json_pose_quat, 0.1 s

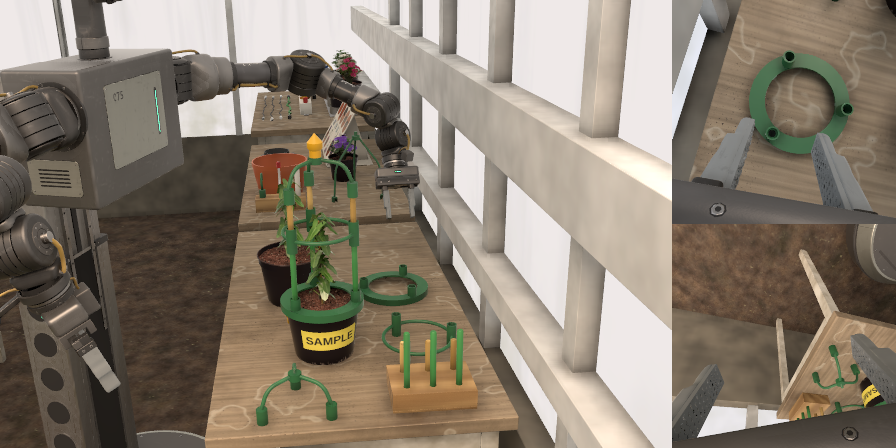R 364 -556 282, 22 26 -94, -77 64 0, 110. L 594 441 184, 19 -46 -87, -93 -37 0, 50. Base. Camera 969 -1327 805, -28 90 -34, 96 28 -4
{"right": {"position": [0.364, -0.556, 0.282], "rotation": [0.159, -0.416, 0.892, 0.073], "gripper": 0.110}, "left": {"position": [0.594, 0.441, 0.184], "rotation": [0.143, 0.800, -0.542, 0.215], "gripper": 0.050}, "base": [0.000, 0.000, 0.000]}

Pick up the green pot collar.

{"right": {"position": [0.365, -0.556, 0.282]}, "left": {"position": [0.597, 0.440, 0.150], "rotation": [0.144, 0.800, -0.542, 0.215]}}
